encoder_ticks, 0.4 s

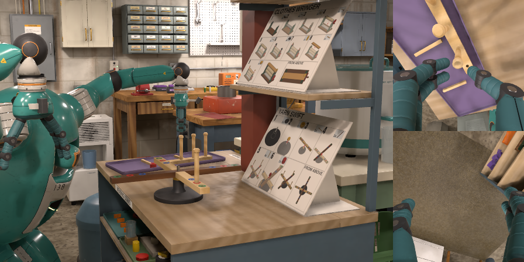R joints 134 129 -74 123 118 -114 -32, 288 -441 239, 0 0 -100, 49 87 -1, 126, tips 0 -75 146, 12 74 147, -12 74 147. L joints 139 119 -103 98 -78 98 -71, 397 543 153, -1 1 -100, 21 -98 -1, 25, tips 0 22 145, 12 -21 146, -12 -21 147. Torso joints 369. Base. Camera 836 -1426 470, -18 97 -16, 98 19 0
3570,3515,1207,3448,3396,755,1688,126,0,-75,146,12,74,147,-12,74,147,3624,3398,874,3164,1162,3160,1239,25,0,22,145,12,-21,146,-12,-21,147,369,0,0,2048

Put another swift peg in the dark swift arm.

3570,3515,1207,3448,3395,755,1688,126,0,-75,146,12,74,147,-12,74,147,3573,3402,835,3193,1156,3067,1243,10,0,11,142,12,-12,144,-12,-12,144,369,0,0,2048
